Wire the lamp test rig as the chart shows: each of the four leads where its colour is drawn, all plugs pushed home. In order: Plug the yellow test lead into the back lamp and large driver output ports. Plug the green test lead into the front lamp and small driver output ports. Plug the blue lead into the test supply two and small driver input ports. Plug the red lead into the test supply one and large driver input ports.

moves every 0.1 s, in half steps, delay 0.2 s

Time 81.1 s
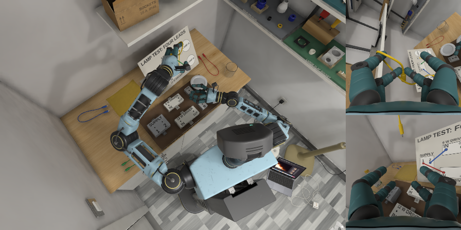C569 R532751379403511523525536590066t519459631i519541631m481526631r481475631e652759331 L511672383538537585531581450066t519542631i519459631m481491626r481509626e453708302

R510518487516500487500 L521504481467470438500
R510518487514500486500 L521504481467470438500
R509516489516500487500 L519506479466468437500
R506516489516500487500 L519506479466468437500
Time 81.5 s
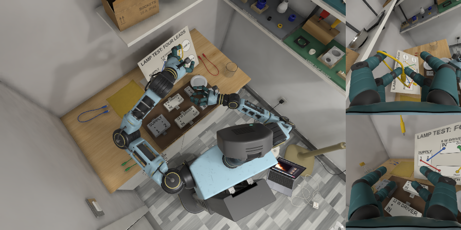C569 R535755377404516524528526593066t519459631i519541631m481526631r481475631e655758330 L515673380538540584568550446066t519542631i519459631m481491626r481509626e455709304

R505516491516500487500 L516506480466466437500
R503514492513500487500 L516506480467466438500
R503512492513500487500 L516508480467464438500
R502512491514500488500 L516508480467464438500
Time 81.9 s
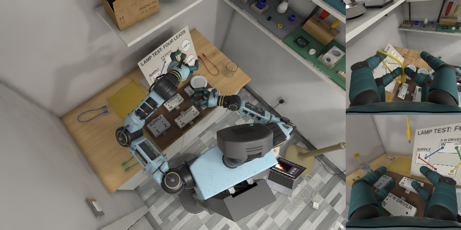C569 R536758376406522526529515594066t519459631i519541631m481526631r481475631e656758328 L518674377537543582589508456066t519542631i519459631m481491626r481509626e457710306

R501512493514500488500 L515508481468466441500
R501510493513500490500 L511508483471468446500e511502509
R499508494509500492500 L508506486478474460500
R499506494505500494500 L506504489486482473500
